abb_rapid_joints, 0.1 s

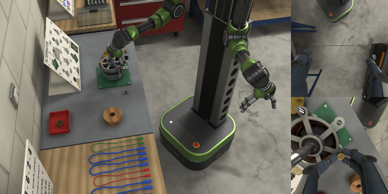R joints 1 -3 94 -33 -74 -113, 468 -280 137, -2 5 -100, -45 89 6, 9, tips 0 -13 145, 12 15 146, -12 12 146. L joints 52 -14 124 -42 -106 -101, 199 480 256, 0 0 -100, -81 59 0, 126, tips 0 75 145, 12 -74 147, -12 -74 147. Torso joints 831. Base. Camera 1175 893 1439, -40 -52 -76, -77 63 -3
T_ROB_R: MoveAbsJ [1.2,-3.1,94.0,-33.1,-74.3,-113.3], vmax, fine, tool0;
T_ROB_R: g_MoveTo 8.8;
T_ROB_R: Set_thumb [0.0,-12.6,145.0];
T_ROB_R: Set_index [11.5,14.8,146.0];
T_ROB_R: Set_middle [-11.5,11.8,145.8];
T_ROB_L: MoveAbsJ [51.5,-14.3,123.9,-41.9,-106.4,-101.0], vmax, fine, tool0;
T_ROB_L: g_MoveTo 126.1;
T_ROB_L: Set_thumb [0.0,75.2,145.4];
T_ROB_L: Set_index [11.5,-74.1,146.5];
T_ROB_L: Set_middle [-11.5,-74.1,146.5];
Set_torso [831.3];
Set_base [0.0,0.0,0.0];

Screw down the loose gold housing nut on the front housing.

T_ROB_R: MoveAbsJ [0.0,2.2,88.1,-36.8,-95.8,-83.1], vmax, fine, tool0;
T_ROB_R: g_MoveTo 0.0;
T_ROB_R: Set_thumb [0.0,-0.6,140.0];
T_ROB_R: Set_index [11.5,6.8,144.0];
T_ROB_R: Set_middle [-11.5,4.8,143.8];
T_ROB_L: MoveAbsJ [51.6,-14.3,123.9,-41.8,-106.3,-101.1], vmax, fine, tool0;
Set_base [-0.2,0.1,0.0];
